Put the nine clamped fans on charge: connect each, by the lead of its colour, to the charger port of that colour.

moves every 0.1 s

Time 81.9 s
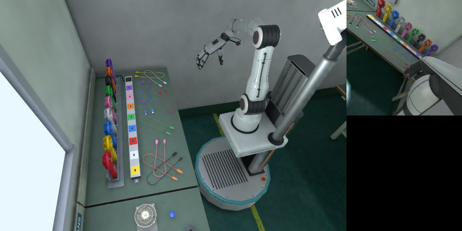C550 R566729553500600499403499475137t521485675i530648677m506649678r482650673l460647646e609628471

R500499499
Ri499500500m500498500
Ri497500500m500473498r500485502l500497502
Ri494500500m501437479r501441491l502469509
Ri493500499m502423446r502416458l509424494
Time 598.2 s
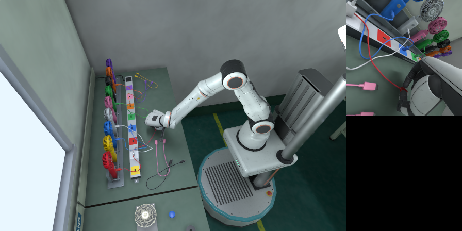C550 R473780451512594533410496543001t524550655i526581657m509562597r486558586l469557578e564641418

R493482503498504502500
R490482503497509504500
R490488503496513506500
R489491504496515507500
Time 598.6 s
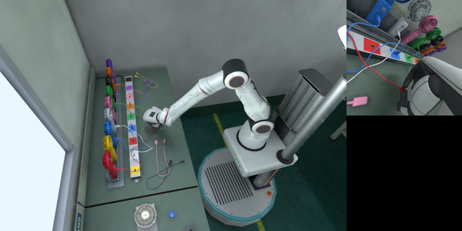C550 R469774452510596527416493555001t524550655i526581657m509562597r486558586l469557578e565640418

R488492504496515507500
R487493504496515507500
R488494504496515507500
R488495504496515507500
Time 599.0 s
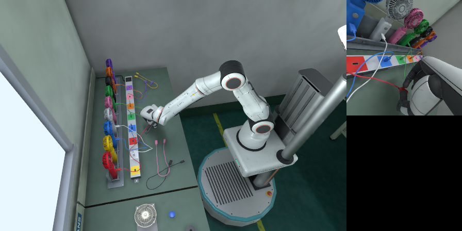C550 R463771454505598519433490573001t525550655i526581657m509562597r486558586l469557578e563642418

R487497504495515507500
R487498504495515507500
R487498504496515507500
R487498504497515507500
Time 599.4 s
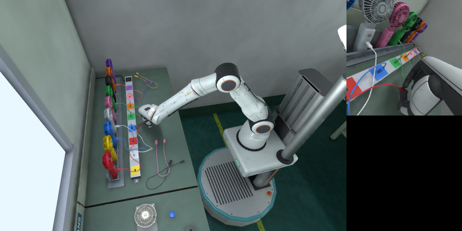C550 R456771455498599511453490588001t525550655i526581657m509562597r486558586l469557578e558645419

R487499503496515507500
R487501503496514507500
R487503504496514507500
R488505504496513507500
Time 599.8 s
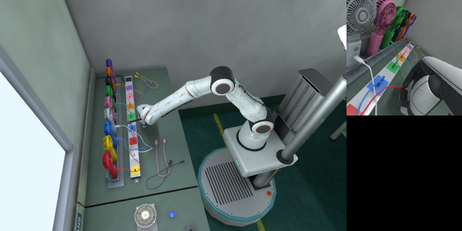C550 R449772456489599505475492596001t525550655i526581657m509562597r486558586l469557578e553650419

R489507503497511506500
R492510503498507503500
R494511502
R498507501500500501500
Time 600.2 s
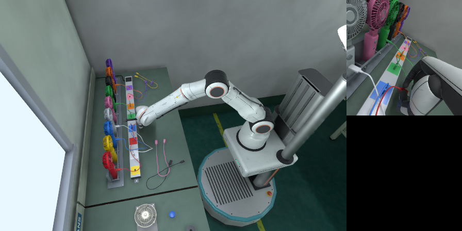C550 R445776457485599503487495599001t525550655i526581657m509562597r486558586l469557578e548655419

hold
hold
hold
R497501500500501500500
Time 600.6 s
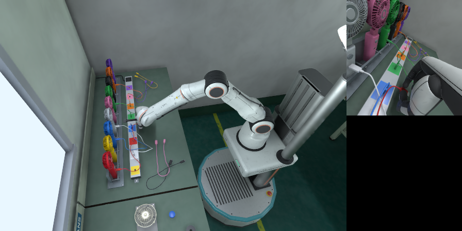C550 R445777457484599503486494599001t525550655i526581657m509562597r486558586l469557578e548655419

R494503500
R496504500
R499504500
R501505500
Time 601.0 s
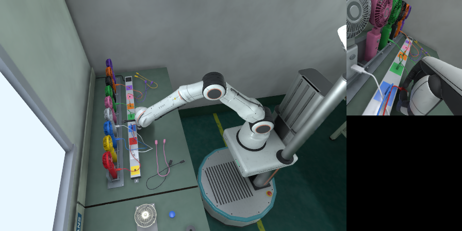C550 R443779457484599504487494599001t525550655i526581657m509562597r486558586l469557578e546657419

R501505500
hold
R500501500
R499501500
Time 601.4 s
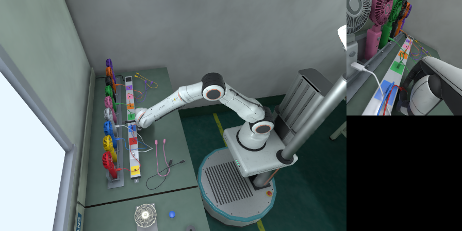C550 R443780457484599504487494599001t525550655i526581657m509562597r486558586l469557578e545658420

R499503500
R500503500t500502500i501497499
R500503499
R500503499
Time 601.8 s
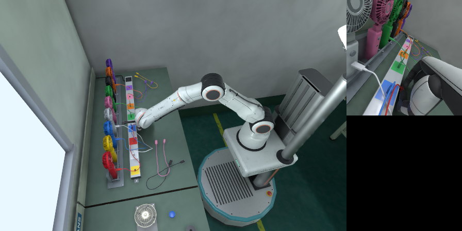C550 R442781457484599504487494599000t524550654i526581657m509562597r486558586l469557578e545659420

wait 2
R500503499t500501500i500498499
R499504499i500499500
R498507499t500499500i500501500
R498508500t501502500i500497499m499500508r500499507l501499506
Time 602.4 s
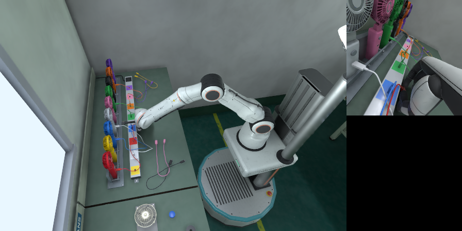C550 R442782457484599504487494599002t523550654i526583657m509562597r486558586l469557578e544660420

R499506500t502508497i501491496m500500505r500499504l501499504
Rt502514494i502486493m500500499r500501499l500501499
Rt502512495i502488494r500500496l501501496
Rt502510496i502490495m500500496r500500496
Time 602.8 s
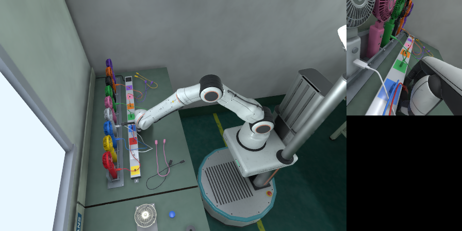C550 R441784457484599504487494599000t524550654i526582657m509562599r486558588l470557579e543661420

Rt501507498i501493497m500500496r500501496l501501497
Rt502508497i502491496m500500496r500501496l500501497
Rt502510496i502490495m500500496r500501496l500501497
Rt502511495i502488494m500500496r500501496l500501497
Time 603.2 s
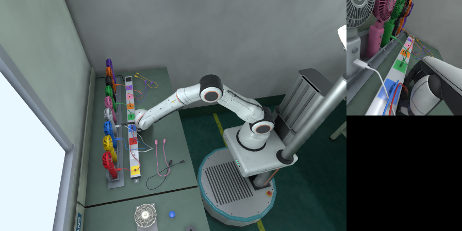C550 R441784457484599504487494599000t524550654i526582657m509562594r486558584l470558575e543661420

Rt502514494i502486493m500501496l500501497
R501500500t502512495i502487494r499501497
R502499500t501508497i501492496m500501497r499502498l500501498
R504496500m500501498l500501499
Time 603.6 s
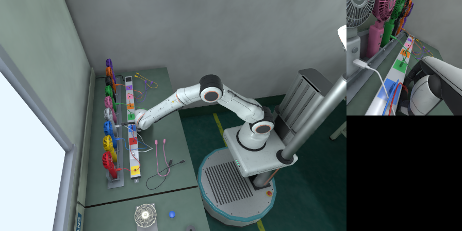C550 R441784457484599504487494599001t524550654i526582657m509563590r486559580l469559573e543661420

R505492501t501507498i501493497m500501499
R506485501
R508479501
R507472497500500501500
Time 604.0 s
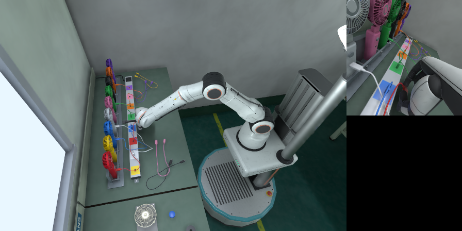C550 R444778457484599504487494599002t524550655i525582657m509564589r486561579l469560572e547656420

R504467493499500503500t501508497i501492496
R502462487498500508500t501509496i502490495
R501460482497501513500t501511495i502489494
R500463477497501516500t501507497i501493496
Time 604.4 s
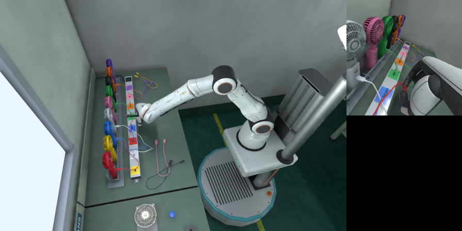C550 R444762452472596501488495599002t524550654i526582657m509564589r486561579l469560572e557646418

R497469473497501517500t501508497i501492496
R493476469496501517500t502509496i502491495
R490483465496501517500t502508497i502491496
R488493465497500516500t502509496i502490495
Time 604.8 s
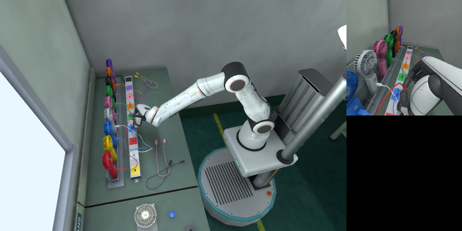C550 R440751439448585497491498600002t524550654i526582657m509564589r486561579l469560572e565640413

R488500467497500515500t501508497i501492496
R489508473497501514500t501509496i502491495
R490513478497501513500t501508497i502492496
R494518485497500511500t501509496i502491495
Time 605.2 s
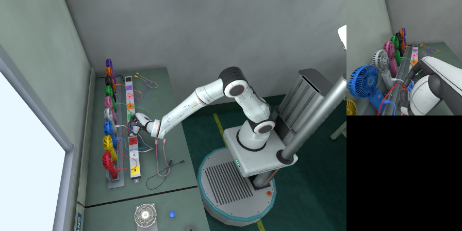C550 R434753426432573495492500600002t524550654i526582657m509564589r486561579l469560572e562643408

R498522490497500510500t501511496i501489495
R502525495498500509500t501512495i501488494
R505525499499500507500t501514494i502486493
R507522503t502515494i503485492
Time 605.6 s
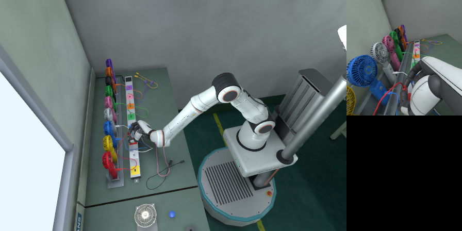C550 R433763423423563493492502600001t524551654i526582657m509564589r486561579l469560572e556648406

R508518505499500501500t501511496i502489494
R506510504t501506498i501493496r500501499
Rt502507497
hold
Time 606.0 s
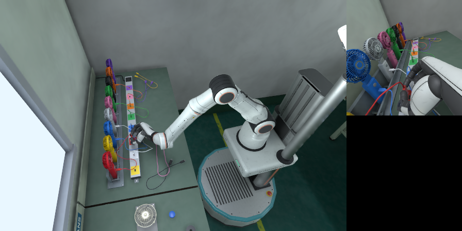C550 R435768424422562492492503600002t524550655i526582657m509564589r486561579l469560572e554650407

hold
R501505500502501501500i501492496
R501511501503503502500t501508497i502491496
R501511501t501509496i502490495
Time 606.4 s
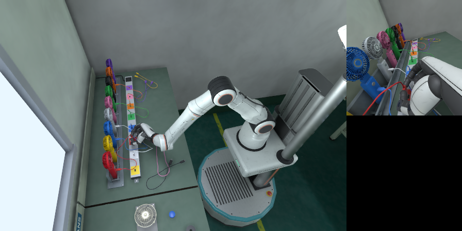C550 R435771424422562495494500600002t524550654i526582657m509564589r486561579l469560572e551652405

R501506501i502491496
R503504501
R503504501t501508497
R500502500
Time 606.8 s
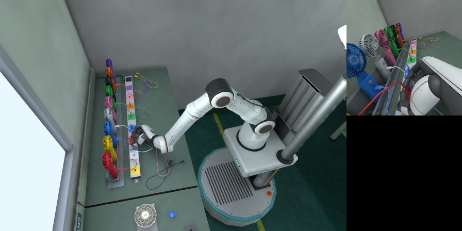C550 R436774424421561496495500600001t524550654i526582657m509564589r486561579l469560572e550654405

R498501499
R499500500
R501500502
R503500502500500501500
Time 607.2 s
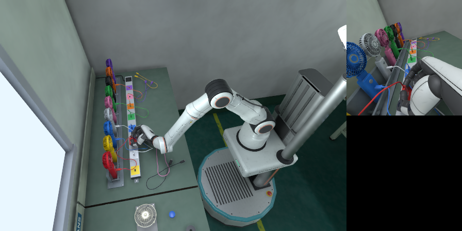C550 R435774425421561496495500600001t524550654i526582657m509564589r486561579l469560572e549655405

R504500501
R502501499t501509496i501490495
R500501498t501508497i501491496
R499500499t501509496i502490495
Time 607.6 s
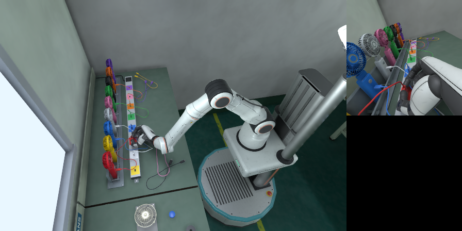C550 R435774424421561496495500600002t525550654i526582657m509564589r486561579l469560572e549655405

R499500500t501511495i502489494
R500501502t501513494i502487493
Rt501509497i501491496
R502501501t501510496i502490495
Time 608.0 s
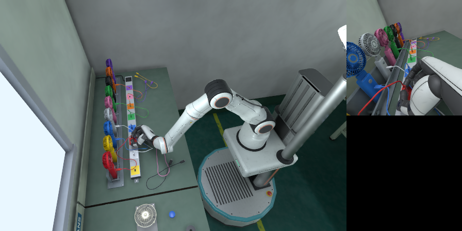C550 R435774425421561496495500600001t525551654i526582657m509564589r486561579l469560572e549655405

R502502500t501512495i502488494
Rt501513494i503486493
Rt501515494i503485492
R501501500t502517493i504483491
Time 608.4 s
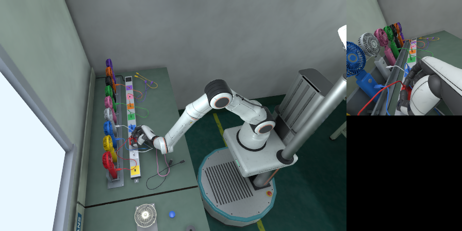C550 R435775424421561496495500600001t525551654i526582657m509564589r486561579l469560572e549655405

Rt502517492i503482490
hold
hold
hold
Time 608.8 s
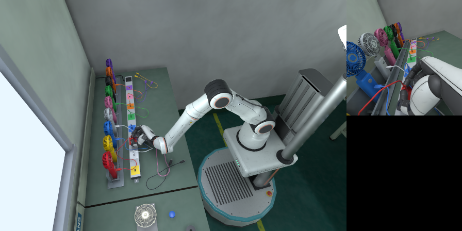C550 R435775425421561496495500600000t525551653i526582657m509564589r486561579l469560572e549655405

R501501500t502519491i504480489
R501502500t502521490i504479488
R501503500
R501504500
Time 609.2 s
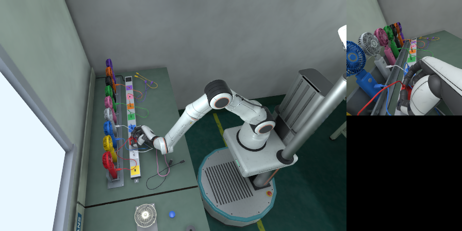C550 R435775424421561496495500600000t525552653i528582657m509564589r486561579l469560572e549655405

R501504501i501479487
R501505501
R501506501
R501506501
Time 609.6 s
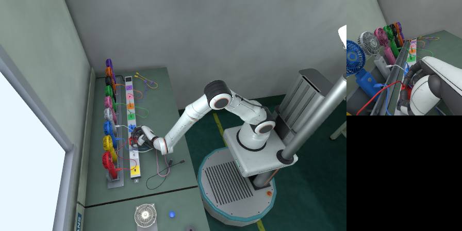C550 R435776424421561496495500600000t525552653i528582657m509564589r486561579l469560572e548656404

hold
hold
hold
hold
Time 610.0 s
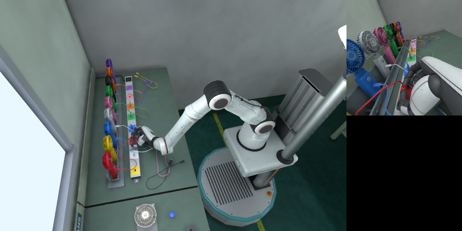C550 R435777424421561496495500600000t525552653i528582657m509564589r486561579l469560572e548656404

hold
R501503501
R501504501t502522490i502478487
R501505501
R501506501
R502507501
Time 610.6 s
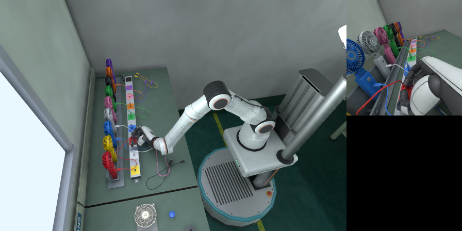C550 R435777424420560496495499600000t525552653i527582656m509564589r486561579l469560572e548657404

R502508501
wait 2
R502505501t502519491i503480488m500500502r500500501l501499501
R502503501t501509496i501490494m500499507r500500504l501498505
Rt500497501i499502499m500499508r500497511l501497509
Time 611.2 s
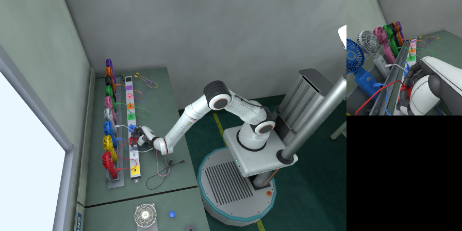C550 R435777424421561496495500600000t525551653i527582656m509563593r486561582l469558575e548657404

R502502500t499493502i498507500m500498512r500497508l501498507
Rt499493502i498507500m499499511l500499504
R502499500t499494502i498506501r500500503l500500502
R505496501t500498500i499502500r500500503l500500502
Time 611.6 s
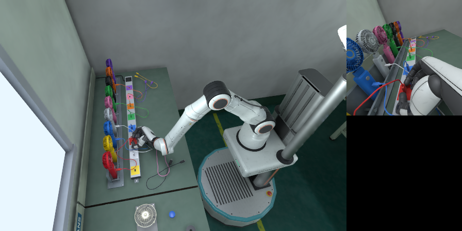C550 R436777424421561496495500600011t524544655i525590657m509562605r486558590l469556581e548657404

R509495501i500499500r500500503l501500502
R512492501t500501500r500500503l501500502
R514489501t500501500r500499502
R519487501r500499502l500499502
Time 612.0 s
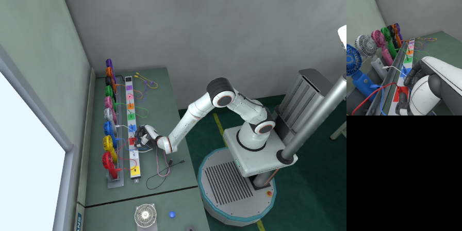C550 R441774425421561496495500600010t524544655i525589656m508562605r486558593l470556583e551653405

R523484501
R527481501
R527482501l501500500
R517489501l501500500
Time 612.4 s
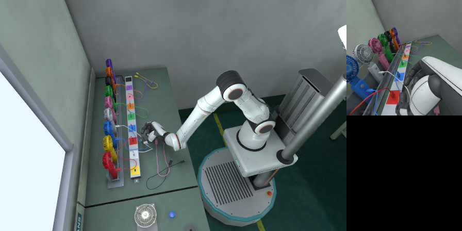C550 R453766425421561496495500600010t525545655i525589656m508562605r486557594l470555584e560644406

R506496500
hold
hold
R505485501
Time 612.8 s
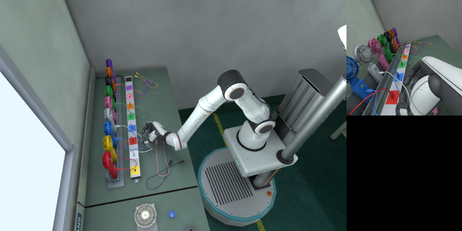C550 R453766425421561496495500600010t524545655i525589656m508562605r486557594l470555584e561643406

R509473502
R508478502
hold
hold
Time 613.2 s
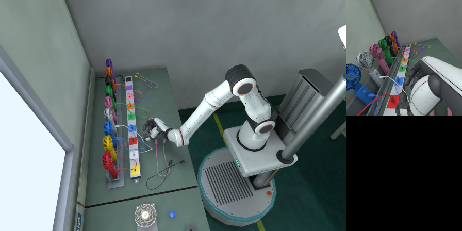C550 R455759426421561496495500600010t524545655i525589656m508562605r486557594l470555584e568639407

R500500500
B500499500
B500494500
B501486500
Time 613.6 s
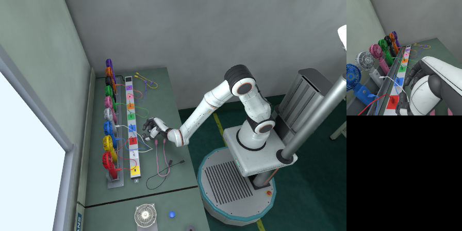C550 R455759427421561496495500600010t524545655i525589656m508562605r486557594l470555584e568639408

B502475500
B503465500
B504456500
B505448500
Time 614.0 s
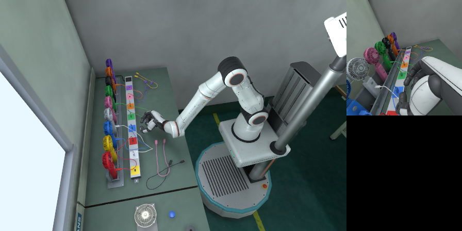C550 R449759443421561496495500600010t524545655i525589656m508562605r486557594l470555584e563639422

B505443500
B505438500
B505436500
B505434500
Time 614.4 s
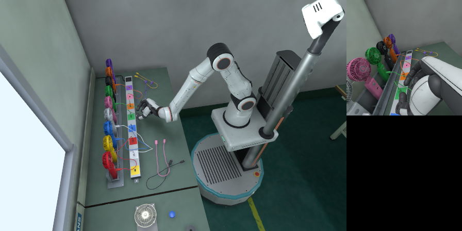C550 R440759469421561496495500600010t524545655i525589656m508562605r486557594l470555584e554639447

B505435500
B505435500
B505439500
B505445500
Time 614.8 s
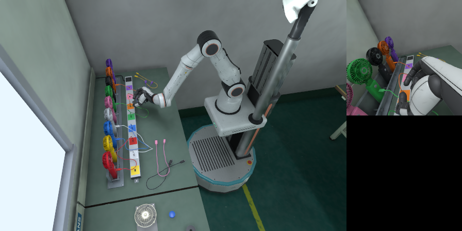C550 R431759496421561496495500600010t524545655i525589656m508562605r486557594l470555584e544639474

B504452500
B503460500
B503468500
B502478500
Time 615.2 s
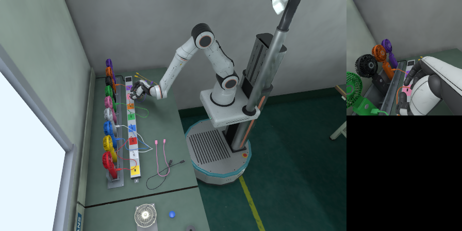C550 R425759511421561496495500600010t525545655i525589656m508562605r486557594l470555584e538639491

B501489500
hold
hold
hold
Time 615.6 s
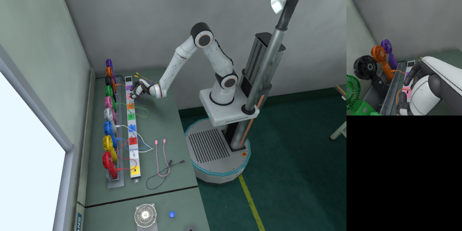C550 R425759512421561496495500600010t524545655i525589656m508562605r486557594l470555584e537639494

hold
hold
R501490506t500501500
R501482514t501506498i501494498m500500497r500500497l500500498
R502483528499503498500t500501499i500498499m501500500r500500499l501500500
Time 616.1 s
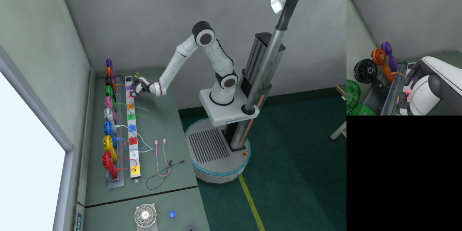C550 R424755515421561496495500600008t525546654i525588656m509562605r486557594l470555584e540637495

R502488540498507496500t500507497i501493497m500500498r500500497l500500498
R501494547498511495500t499499501i499501501m500500502r500500501l500500501
R502499549497514493500t500502500i500497500m500500499r500500499l500501500
R502503550497516492500t500497502i500502502m500501502r500500502l500500502
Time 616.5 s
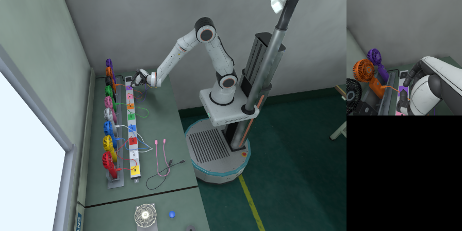C550 R425753535426567505510503599003t524549654i525585656m509561604r486557593l470556584e542636501

R502506549497516491500i500501501
R502510549497516491500
R501511548497517491500
R501512548497517491500
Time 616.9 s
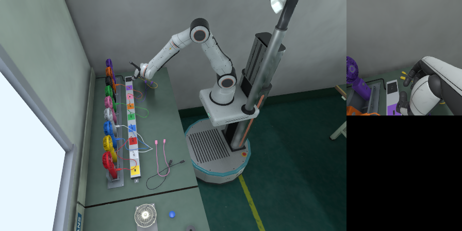C550 R426756554436575516530505595006t525547654i525586657m509562605r486557594l469555585e534640507

R502514548497516491500
R502516546497516491500
R501517544498516492500
R501518541498514493500
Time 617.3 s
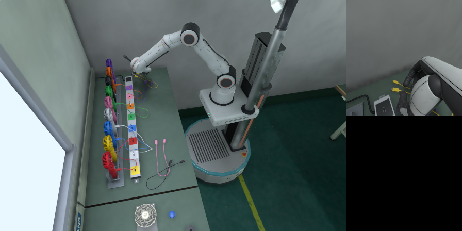C550 R426764575452584525553505585006t525547655i525586657m509562605r486557594l469555585e523650515

R502521539498513493500
R502522534499509495500
R501523528500505498500
R501520518
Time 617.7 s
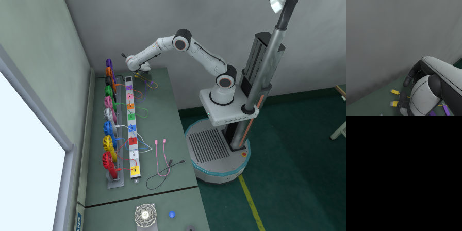C550 R427775593466589530567501574006t525547655i525586657m509562605r486557594l469555585e514663523

R501517509
R501509502501500501500
R501502500
hold
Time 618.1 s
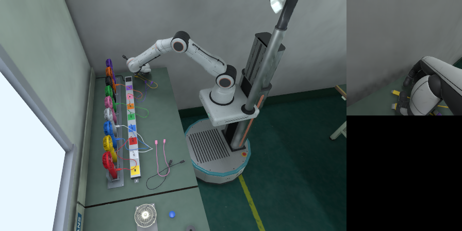C550 R427780596465589530568501574006t525547655i525586657m509562605r486557594l469555585e512666525

R501498499500500500500
R501498499
R500499500500501500500
R497501501500505500500
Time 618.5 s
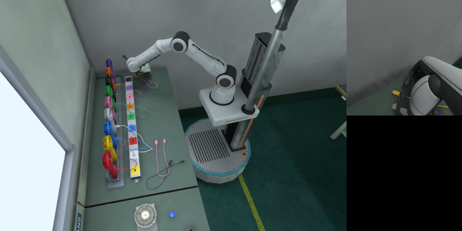C550 R427780596466589531569501573006t525547655i525586657m509562605r486557594l469555585e512667525

R494503502501509499500
R492504503501510499500
R492506503501510499500
R495508502501506500500
